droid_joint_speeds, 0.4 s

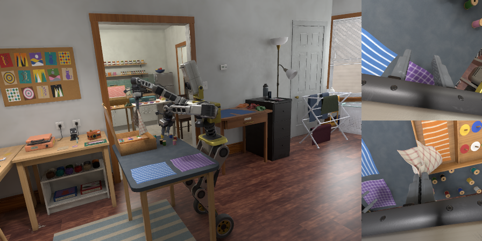R joints 124 17 -100 55 -64 106 -142, 519 -126 1173, 4 0 -100, 3 -100 0, 2. L joints 113 59 -102 119 113 -67 -5, 387 143 1005, 7 -42 -90, -89 -44 13, 40. Torso joints 369. Base. Camera 817 1611 1416, -35 -91 -21, -93 37 -7

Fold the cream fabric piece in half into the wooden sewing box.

[-0.06, -0.50, 0.07, -0.43, 0.06, 0.09, 0.12, 0.95, -0.32, 0.34, 0.11, -0.27, 0.24, 0.08, -1.19, 0.64, 0.000, 0.000, 0.000, 0.000]
